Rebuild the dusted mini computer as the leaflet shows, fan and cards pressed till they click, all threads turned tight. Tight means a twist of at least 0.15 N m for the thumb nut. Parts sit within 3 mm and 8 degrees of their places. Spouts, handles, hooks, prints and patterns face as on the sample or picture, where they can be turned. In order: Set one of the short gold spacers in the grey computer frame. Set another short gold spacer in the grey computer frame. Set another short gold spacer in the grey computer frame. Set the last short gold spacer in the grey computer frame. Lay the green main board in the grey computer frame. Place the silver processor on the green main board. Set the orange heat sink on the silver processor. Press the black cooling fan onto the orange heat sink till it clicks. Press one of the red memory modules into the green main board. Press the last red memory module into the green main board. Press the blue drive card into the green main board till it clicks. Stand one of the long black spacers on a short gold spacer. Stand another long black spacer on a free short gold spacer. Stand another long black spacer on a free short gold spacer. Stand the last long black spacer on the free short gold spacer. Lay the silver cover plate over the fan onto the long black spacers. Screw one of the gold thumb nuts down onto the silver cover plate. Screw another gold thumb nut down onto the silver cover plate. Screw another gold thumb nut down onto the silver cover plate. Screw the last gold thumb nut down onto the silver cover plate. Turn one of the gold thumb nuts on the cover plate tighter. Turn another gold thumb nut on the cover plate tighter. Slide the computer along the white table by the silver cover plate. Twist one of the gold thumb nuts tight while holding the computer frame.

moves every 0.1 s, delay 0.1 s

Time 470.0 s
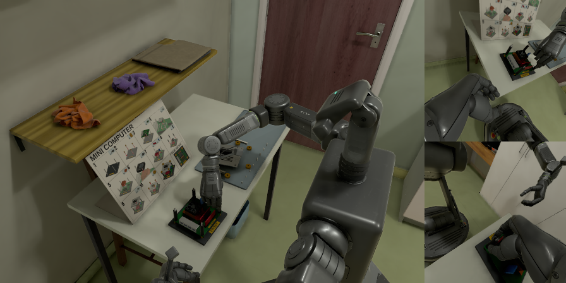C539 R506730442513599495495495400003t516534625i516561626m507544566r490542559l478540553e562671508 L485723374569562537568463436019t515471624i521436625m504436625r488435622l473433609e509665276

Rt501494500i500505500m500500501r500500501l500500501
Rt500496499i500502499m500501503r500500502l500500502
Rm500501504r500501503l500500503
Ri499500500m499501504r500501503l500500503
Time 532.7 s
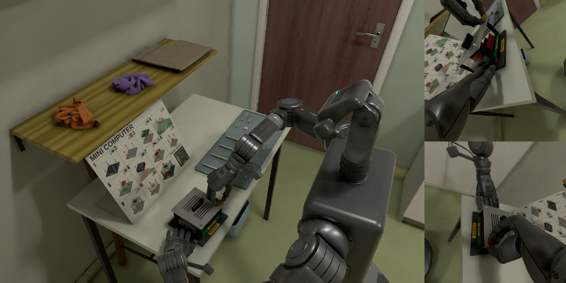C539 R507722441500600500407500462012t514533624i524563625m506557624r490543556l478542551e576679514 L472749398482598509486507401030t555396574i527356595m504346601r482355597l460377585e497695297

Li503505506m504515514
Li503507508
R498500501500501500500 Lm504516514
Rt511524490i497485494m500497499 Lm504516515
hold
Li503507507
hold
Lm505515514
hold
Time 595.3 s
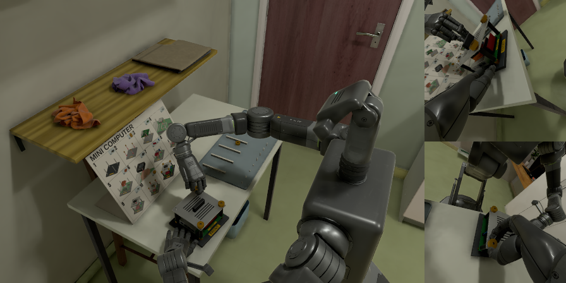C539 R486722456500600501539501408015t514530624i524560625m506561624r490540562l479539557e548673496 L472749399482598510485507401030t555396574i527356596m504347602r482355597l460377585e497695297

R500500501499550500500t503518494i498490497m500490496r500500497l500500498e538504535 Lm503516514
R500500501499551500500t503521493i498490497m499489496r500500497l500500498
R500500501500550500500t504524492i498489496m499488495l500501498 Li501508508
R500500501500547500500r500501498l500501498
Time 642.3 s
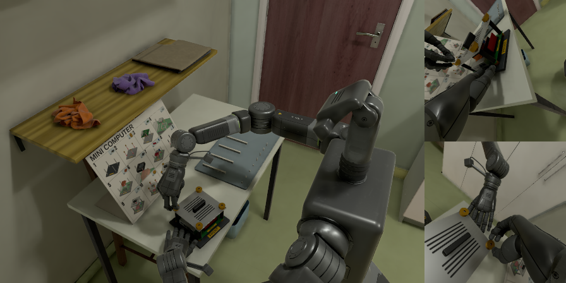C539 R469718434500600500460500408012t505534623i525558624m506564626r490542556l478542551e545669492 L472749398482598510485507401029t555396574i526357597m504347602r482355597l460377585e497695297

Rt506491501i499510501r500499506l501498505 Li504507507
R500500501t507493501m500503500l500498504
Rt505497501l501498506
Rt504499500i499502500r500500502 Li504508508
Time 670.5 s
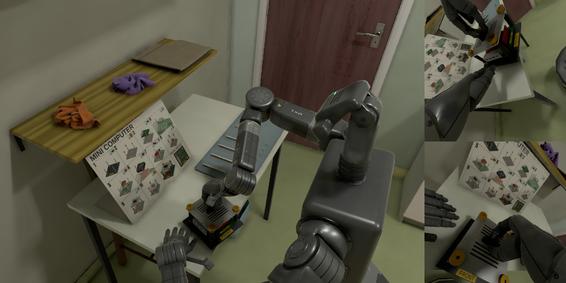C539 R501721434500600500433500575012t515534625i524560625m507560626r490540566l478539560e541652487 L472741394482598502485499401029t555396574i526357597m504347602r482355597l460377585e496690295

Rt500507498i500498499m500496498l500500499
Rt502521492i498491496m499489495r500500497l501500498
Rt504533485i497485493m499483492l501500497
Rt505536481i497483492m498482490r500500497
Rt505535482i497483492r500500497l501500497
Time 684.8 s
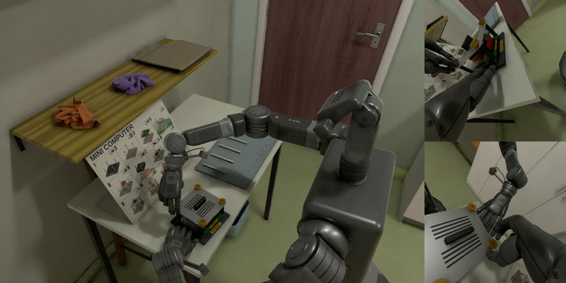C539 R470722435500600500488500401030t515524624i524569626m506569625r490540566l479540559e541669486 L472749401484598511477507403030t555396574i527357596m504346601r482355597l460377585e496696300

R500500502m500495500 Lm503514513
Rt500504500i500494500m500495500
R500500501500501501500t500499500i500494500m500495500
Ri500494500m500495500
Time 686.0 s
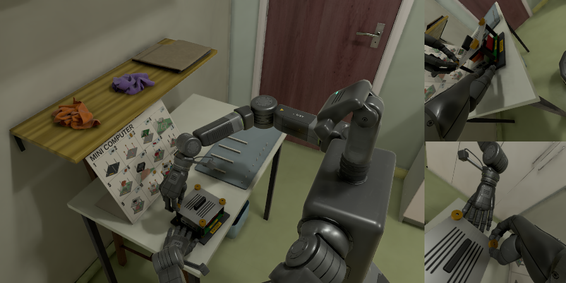C539 R470722435500600500443500418013t511531623i524556624m508562626r490540562l479540556e547664495 L472749400484598511477507403030t555396574i527356597m504346602r482355597l460377585e496696300

Rt511531487l500500498 Li500512511
Rt513531487m495479490r500500497l500500498
Li500511510m503514513
R499499502501501500500t514531487r499501498l500501498 Li500510509
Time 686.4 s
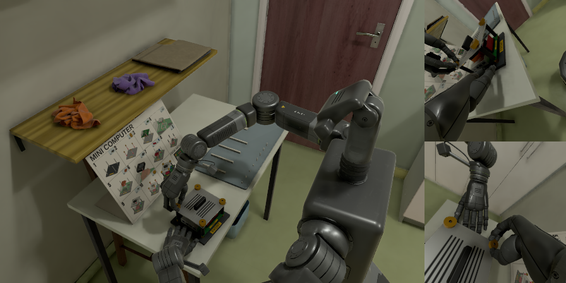C539 R470722435500600500433500426012t510531623i525556625m506562626r491540559l479540554e548662497 L472749401484598511477507403029t555396574i527357597m504347602r482355597l460377585e496696300

R499499502501511500500e501484501
R499499502500524500500i496486494m500481491
R500499503500528500500t514531487r500501499l500501499e501480500
R500499503500519501500 Li500510510
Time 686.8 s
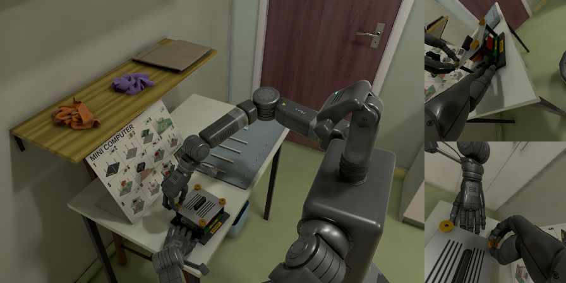C539 R470722435500600500421500438011t510532623i525556625m504561625r490541557l479541552e548656497 L472749401484598511477507403029t555396574i527357597m504347602r482355597l460377585e495696300

hold
R499500503500503500500i495485493r500502499
hold
hold
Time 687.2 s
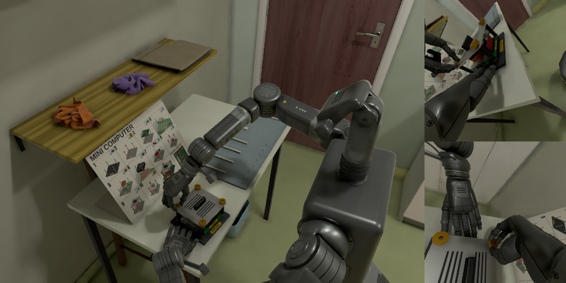C539 R470722435499600499412499452011t510532623i524557625m502560626r490543556l478542551e549654497 L472749401484598511477507403030t555396574i527357597m504347602r482355597l460377585e496696300

R499500503501515499500t515530486i497484493e498506499
R499500503501527499500
R499500504500522500500
Li501510510
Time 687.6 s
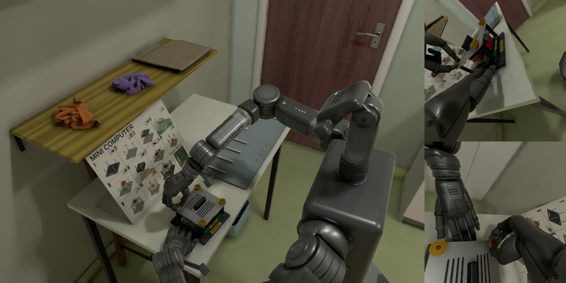C539 R470722435500600500404500472011t511533623i524557625m501561626r490543556l478542551e548655496 L472749401484598511477507403030t555396574i527357597m504347602r482355597l460377585e495696300

hold
Lm504514513
R499500503t512523492i497487495m503484492
Rt504508498i499496498m502495498
R498499502501500500500t500499500i500501500m499500500
Ri499502500m499501500
Rt501499500i499502500m499502500
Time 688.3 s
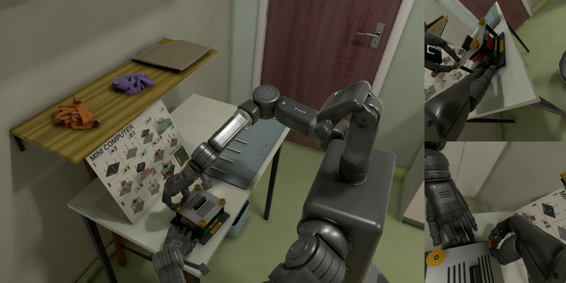C539 R470722435499600500403499475014t510531623i525557625m502562626r490543556l478542551e548655496 L472749401484598511477507403030t555396574i527357597m504347602r482355597l460377585e495696300

Rt501499500i499502500m499503500 Li500509510
Rt502496500i500507500m500505500r500499501l500499501
Rt503494500i500509499m502505499r500499502l500499504
Rt504496500i499509499r500498506l500499503 Li500511511
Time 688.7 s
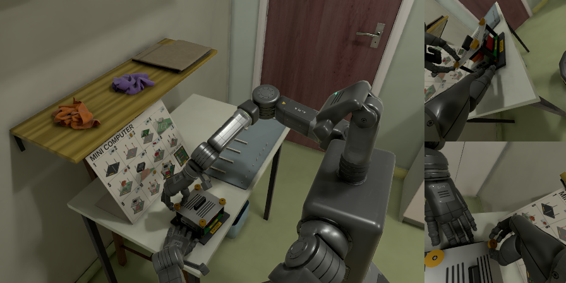C539 R469722435499600500403499476021t511528624i525562625m501565626r490543556l478541551e547655496 L472749401484598511477507403030t555396574i527356597m504347602r482355597l460377585e495696300

R501498501t503498501i499504501m503502500r500499504l501499505 L501511495i500512511
R501490501t502498501i499503501m503503500r500499507l501499504 L501506495
R501481501r500499505l501499504 L501501495i500510509
R505474505r500499503 L500497492i500508507
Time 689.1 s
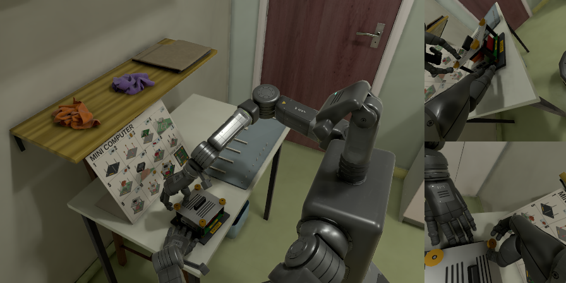C539 R470719435499600500403499476032t515523624i524571626m505570625r490541563l479539558e548653497 L472748401484598510477506403028t555396574i526358599m505348604r482355597l460377585e495696300

R511471511t500498500i500502500m501503500r500500502 L500493488
R522474522500501500500t500493500i500507500m501508500l500500501 L501489482i501504504m502510509
R532481531t500487500i500512500m500513500e533488527 L502484477i501500500m501508507
R537488538499501500500t500483500i500516500m500516500e542491531 L502480475i500494494m498496497
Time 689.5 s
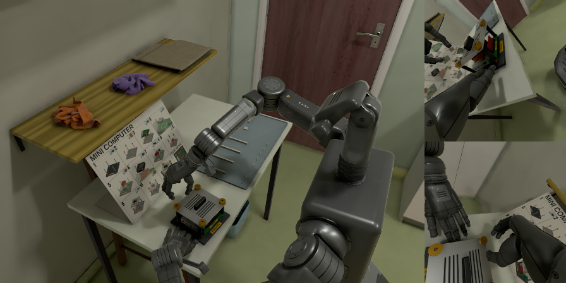C539 R474710440499600501403500476038t515520625i524574626m506574625r490540566l479539559e554649501 L472746396484599506477502403020t555396574i527365605m507358613r482355597l460377585e495693297

R539493540499502499500t500483500i500516500m500516500e544496529 L502479475i500492493m497491492
R539495540500502499500e547499527 L502480475i500494494m497491491
R539497540e549502524 L501482476m499492492
R539495540500501500500e553501521 L500484481i500498498
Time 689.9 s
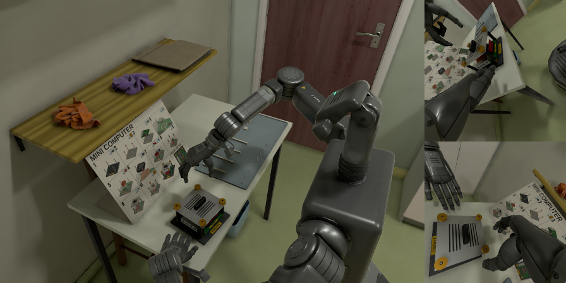C539 R490706457500600500402500479077t515501625i524593626m506593625r490541566l479539560e573647514 L472737385483599504477500403027t555396574i527357597m505352607r482355597l460377585e499683288

R538496539500502500500 L502489487i500498497
R534495536
R529496530500501499500 L501498498
R521497522
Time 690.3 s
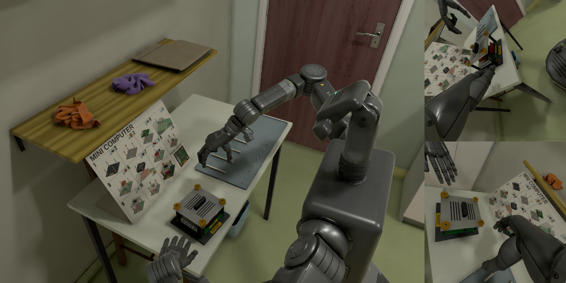C539 R507704475499600500402499481080t515499625i524594626m506594625r490541566l479539560e599649522 L472732379483599504477500403029t555396574i527359600m505346602r482355597l460377585e502677284

R513498514
R506499506
R502499502
hold
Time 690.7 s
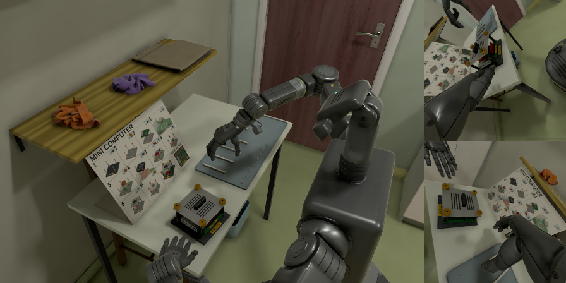C539 R512703480500600500402500481080t515499625i524594626m506594625r490541566l479539560e605650523 L472732379483599503477500403029t555396574i527359600m505346602r482355597l460377585e502677284

hold
hold
hold
hold
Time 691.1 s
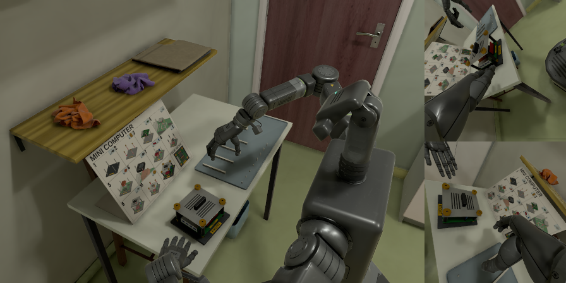C539 R512703480500600500402500481080t515499625i524594626m506594625r490541566l479539560e605650523 L472732379483599503477500403029t555396574i527359600m505346602r482355597l460377585e502677284

hold
hold
hold
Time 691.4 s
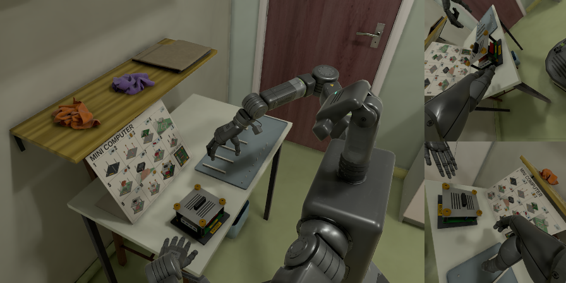C539 R512703480500600500402500481080t515499625i524594626m506594625r490541566l479539560e605650523 L472732379483599503477500403029t555396574i527359600m505346602r482355597l460377585e502677284

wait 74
Li500498497
hold
hold
hold
hold
hold
hold
hold
hold
hold
hold
hold
hold
hold
hold
hold
hold
hold
hold
hold
hold
hold
hold
hold
hold
hold
hold
hold
hold
hold
hold
hold
hold
hold
hold
hold
hold
hold
hold
hold
hold
hold
hold
hold
hold
hold
hold
hold
hold
hold
hold
hold
hold
hold
hold
hold
hold
hold
hold
hold
hold
hold
hold
hold
hold
hold
hold
hold
hold
hold
done
